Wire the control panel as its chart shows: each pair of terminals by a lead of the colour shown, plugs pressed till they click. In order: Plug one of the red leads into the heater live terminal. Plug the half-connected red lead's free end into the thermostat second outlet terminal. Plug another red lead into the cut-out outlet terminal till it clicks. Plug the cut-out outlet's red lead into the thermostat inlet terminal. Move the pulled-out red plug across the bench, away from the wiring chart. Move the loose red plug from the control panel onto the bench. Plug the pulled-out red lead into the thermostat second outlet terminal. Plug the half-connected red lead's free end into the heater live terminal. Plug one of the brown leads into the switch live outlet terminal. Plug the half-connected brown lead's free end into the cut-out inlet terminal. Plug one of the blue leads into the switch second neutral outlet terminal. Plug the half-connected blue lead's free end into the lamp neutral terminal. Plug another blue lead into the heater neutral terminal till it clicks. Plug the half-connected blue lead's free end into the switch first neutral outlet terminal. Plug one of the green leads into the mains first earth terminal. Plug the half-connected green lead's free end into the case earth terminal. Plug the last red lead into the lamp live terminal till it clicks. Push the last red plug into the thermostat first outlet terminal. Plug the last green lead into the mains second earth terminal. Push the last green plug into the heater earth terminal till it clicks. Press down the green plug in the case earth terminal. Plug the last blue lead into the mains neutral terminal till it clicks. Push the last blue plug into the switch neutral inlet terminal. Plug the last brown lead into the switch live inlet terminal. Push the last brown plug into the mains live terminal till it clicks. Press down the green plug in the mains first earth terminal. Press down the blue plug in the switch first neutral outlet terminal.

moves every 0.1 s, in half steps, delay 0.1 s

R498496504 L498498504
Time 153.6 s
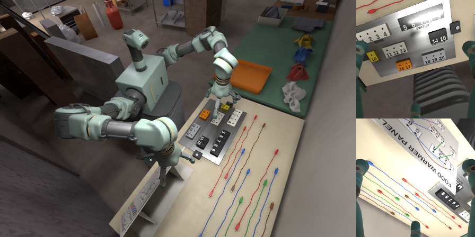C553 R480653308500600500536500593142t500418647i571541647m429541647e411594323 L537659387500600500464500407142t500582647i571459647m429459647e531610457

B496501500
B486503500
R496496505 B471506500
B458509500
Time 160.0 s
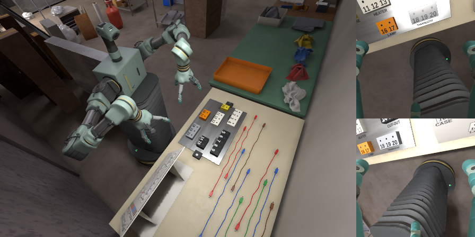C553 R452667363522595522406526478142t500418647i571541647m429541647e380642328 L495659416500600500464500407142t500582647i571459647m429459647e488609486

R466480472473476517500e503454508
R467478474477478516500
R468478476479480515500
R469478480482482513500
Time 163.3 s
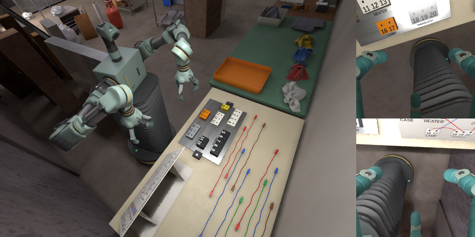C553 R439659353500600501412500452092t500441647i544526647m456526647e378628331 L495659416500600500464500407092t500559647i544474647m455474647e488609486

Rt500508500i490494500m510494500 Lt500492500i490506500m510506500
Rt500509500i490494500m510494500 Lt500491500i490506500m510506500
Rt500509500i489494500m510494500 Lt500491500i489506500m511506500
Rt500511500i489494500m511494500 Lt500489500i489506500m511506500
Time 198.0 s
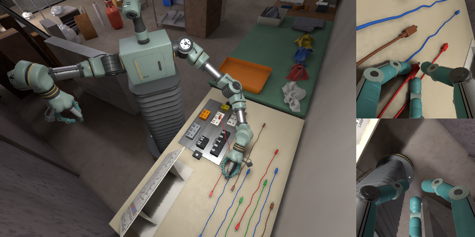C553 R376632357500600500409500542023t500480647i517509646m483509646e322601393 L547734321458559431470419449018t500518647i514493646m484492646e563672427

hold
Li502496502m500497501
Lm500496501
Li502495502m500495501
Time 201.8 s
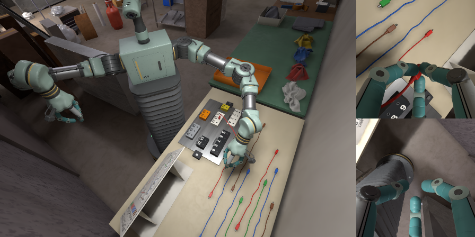C553 R376632357500600500409500542023t500480647i517509646m483509646e322601393 L545702325467586460445448434009t500515647i509502641m486500644e569638418

hold
hold
hold
L479480533512506490500
L458464565523512481500
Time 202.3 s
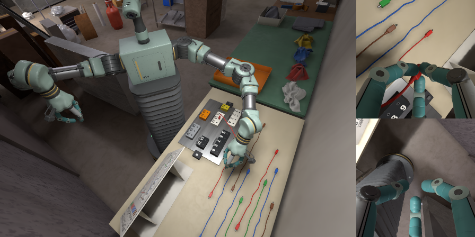C553 R376632357500600500409500542023t500480647i517509646m483509646e322601393 L545702325467586460445448434009t500515647i509502641m486500644e569638418

L440458594531516471500
L433468608535518467500
L429482616535518465500
L429490616535520465500
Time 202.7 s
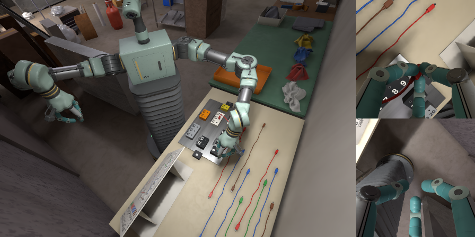C553 R376632357500600500409500543023t500480647i517509646m483509646e322601393 L535697341479596479432471433009t500515647i509502641m486499644e570626419

L427496616535518463500
L427496616535520463500
L427498616533518461500
L427498618531520461500
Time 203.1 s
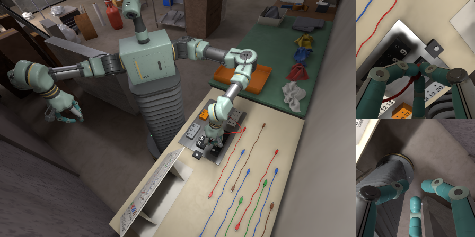C553 R376632357500600500409500543023t500480647i517509646m483509646e322601393 L525697357495600496423494437009t500515647i509502641m486499644e568620416

L427500618529520459500
L427502618529520459500
L427512616527518459500
L431526612527518459500
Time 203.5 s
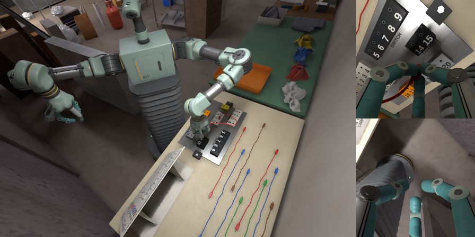C553 R376632357500600500409500543023t500480647i517509646m483509646e322601393 L514697375518598511418521447009t500515647i509502641m486499644e559613408

L442552595525518459500
L454576573523516461500
L471590545517512470500
L485588524511508480500
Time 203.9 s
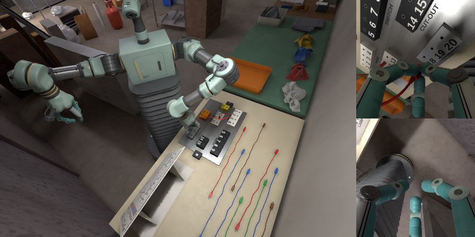C553 R376632357500600500409500543023t500480647i517509646m483509646e322601393 L504707390542588521422548460009t500515647i509502641m486499644e537618392

L496574512
L502556506
L502534504
hold
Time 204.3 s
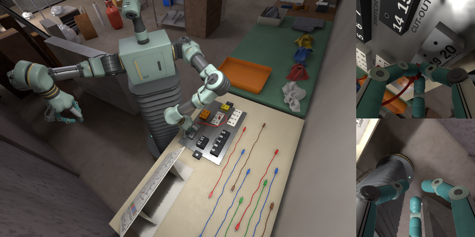C553 R376632357500600500409500543023t500480647i517509646m483509646e322601393 L504718392547586523423552462009t500515647i509502641m486499644e533626389

hold
hold
hold
hold
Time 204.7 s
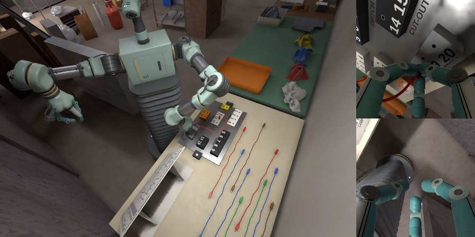C553 R376632357500600500409500542023t500480647i517509646m483509646e322601393 L504718391546586522423552462009t500515647i509502641m486499644e532626389

hold
hold
L504498506
hold
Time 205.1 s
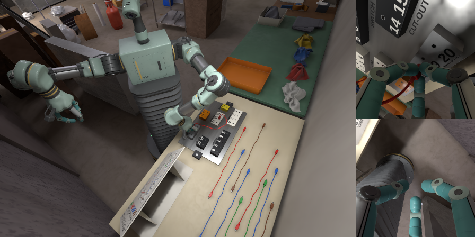C553 R376632357500600500409500543023t500480647i517509646m483509646e322601393 L504718391546586522423552462009t500515647i509502641m486499644e532626389

hold
hold
hold
hold
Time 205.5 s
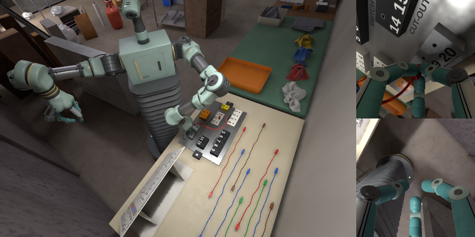C553 R376632357500600500409500543023t500480647i517509646m483509646e322601393 L504718392546586522423552462009t500515647i509502641m486499644e533626389

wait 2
L502500500502500498500
L504504496504500494500
L504506496504500492500
L502508498504500492500
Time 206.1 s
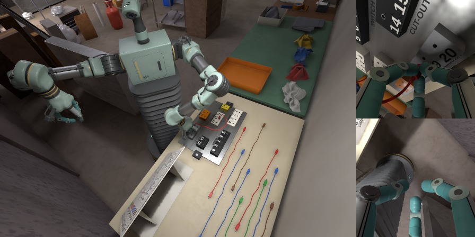C553 R376632357500600500409500543023t500480647i517509646m483509646e322601393 L504719392547585523423553463009t500515647i509502641m486499644e532627389

L502508500
L502506502
L502504502
L502504502
